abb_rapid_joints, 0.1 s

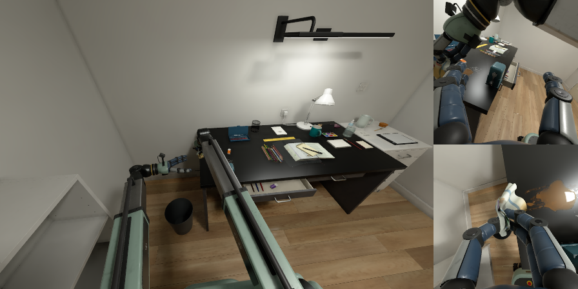R joints -13 94 267 1 -63 113, 840 21 903, 51 14 -85, -11 -97 -22, 0, tips 0 -7 147, 12 5 147, -12 5 149. L joints 16 83 146 86 -94 7, 641 92 973, 21 -97 -7, -94 -22 25, 126, tips 0 75 145, 12 -74 147, -12 -74 147. Torso joints 549. Camera 47 -9 1535, 80 -9 -60, -11 -99 0
T_ROB_R: MoveAbsJ [-13.3,94.5,266.9,1.1,-62.8,113.2], vmax, fine, tool0;
T_ROB_R: g_MoveTo 0.0;
T_ROB_R: Set_thumb [0.0,-7.1,146.7];
T_ROB_R: Set_index [11.5,4.5,146.8];
T_ROB_R: Set_middle [-11.5,4.5,148.6];
T_ROB_L: MoveAbsJ [16.5,83.1,146.0,85.5,-93.6,7.3], vmax, fine, tool0;
T_ROB_L: g_MoveTo 126.1;
T_ROB_L: Set_thumb [0.0,75.2,145.4];
T_ROB_L: Set_index [11.5,-74.1,146.5];
T_ROB_L: Set_middle [-11.5,-74.1,146.5];
Set_torso [548.8];

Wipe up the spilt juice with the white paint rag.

T_ROB_R: MoveAbsJ [-13.1,95.3,268.7,1.3,-64.5,112.4], vmax, fine, tool0;
T_ROB_R: g_MoveTo 0.2;
T_ROB_R: Set_thumb [0.0,5.5,141.0];
T_ROB_R: Set_index [11.5,-2.4,143.8];
T_ROB_R: Set_middle [-11.5,-7.3,143.5];
